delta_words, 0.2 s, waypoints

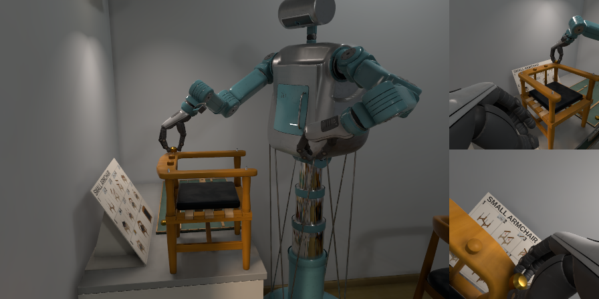R -186 282 1288, 0 100 0, -100 0 -8, 22, tips 15 28 124, 24 64 126, 6 65 126. L 220 213 882, 2 80 61, 99 6 -11, 8, tips 15 -35 124, 24 -58 125, 6 -59 125. Base. Camera 1387, 0 22 98, 100 1 0

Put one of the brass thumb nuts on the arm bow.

R right 1 open 6t500496500i500505500m500504500 L right 0 open 1t500500499i500500500m500500499
